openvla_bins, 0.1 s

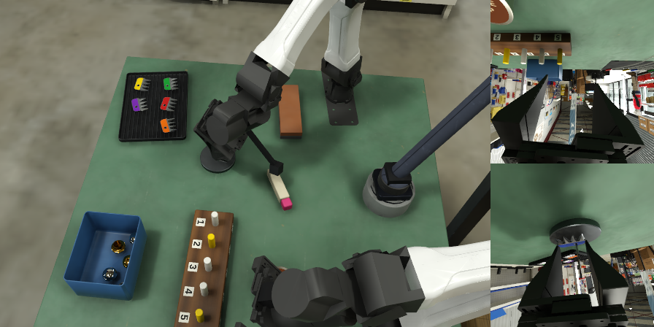R -54 -30 1063, -57 23 79, -41 75 -52, 41. L 12 258 744, -75 28 60, -26 71 -65, 75. Camera 889, 0 -57 -82

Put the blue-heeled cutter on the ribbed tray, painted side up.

128 123 120 128 128 128 105 128 128 128 128 128 128 255
